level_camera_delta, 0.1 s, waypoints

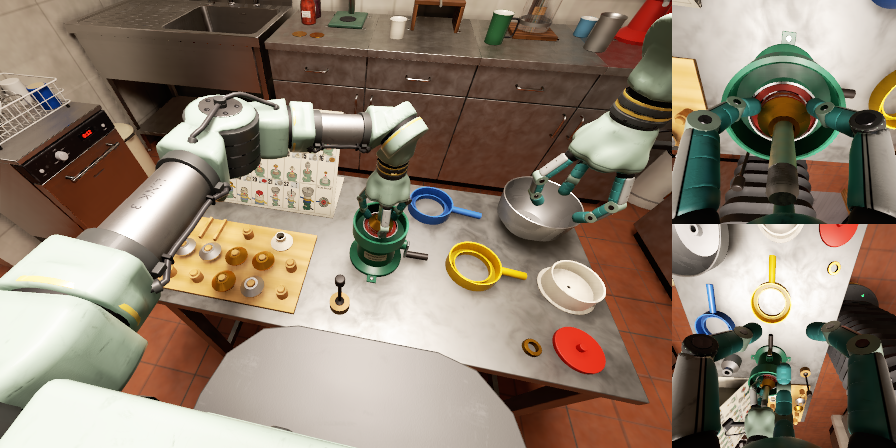R 382 342 335, 0 100 0, -61 0 -79, 54, tips 0 -35 147, 30 17 147, -30 17 146. L 106 506 431, 0 100 0, 91 0 42, 55, tips 0 35 147, 31 -18 147, -30 -18 147. Base. Head 11 50. Camera 1411, 0 77 64, 100 0 0

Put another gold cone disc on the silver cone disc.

R500500500500500500499t500500500i500500500m500500500 L500498500500504499505t500503500i503498500m497499500 B500500499 E499500
